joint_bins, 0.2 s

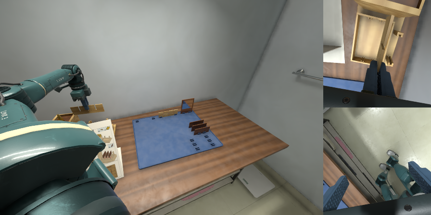R joints -19 130 36 113 -52 85 90, 370 -278 420, -1 -1 -100, -76 -65 1, 110. L joints 87 96 -87 56 -90 90 -78, 250 750 247, 0 0 -100, 61 80 0, 3. Torso joints 458. Base. Head 40 34. Camera 97 57 625, 63 53 -56, 64 -77 0

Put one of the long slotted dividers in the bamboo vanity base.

128 128 128 128 128 128 128 255 121 128 118 127 138 115 127 0 128 128 128 128 128 128
